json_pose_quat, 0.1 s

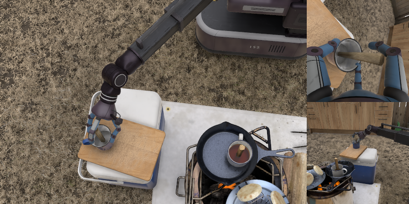R 573 809 458, 25 76 -59, 92 1 40, 79, tips 0 -55 146, 33 19 146, -43 25 147. Camera 181 1115 1896, 13 -30 -94, -99 -14 -9
{"arm": {"position": [0.573, 0.809, 0.458], "rotation": [0.161, -0.562, -0.694, -0.421], "gripper": 0.079, "thumb": [0.000, -0.055, 0.146], "index": [0.033, 0.019, 0.146], "middle": [-0.043, 0.025, 0.147]}}

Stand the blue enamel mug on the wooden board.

{"arm": {"gripper": 0.064, "thumb": [0.000, -0.051, 0.146], "index": [0.032, 0.019, 0.146], "middle": [-0.039, 0.021, 0.146]}}
